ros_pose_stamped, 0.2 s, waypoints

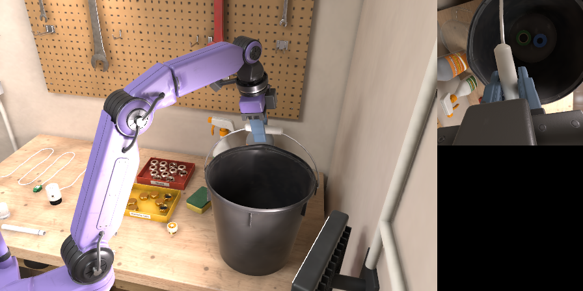R 574 45 378, 27 3 -96, -69 -69 -21, 24. Camera 98 -539 796, 45 73 -52, 85 -52 0
pose: {position: {x: 0.5740, y: 0.0451, z: 0.3781}, orientation: {x: -0.912, y: 0.388, z: -0.118, w: 0.064}}
gripper: {position: 0.0236}

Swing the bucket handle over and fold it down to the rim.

pose: {position: {x: 0.5938, y: 0.0629, z: 0.3709}, orientation: {x: -0.912, y: 0.386, z: -0.139, w: -0.007}}
gripper: {position: 0.0564}
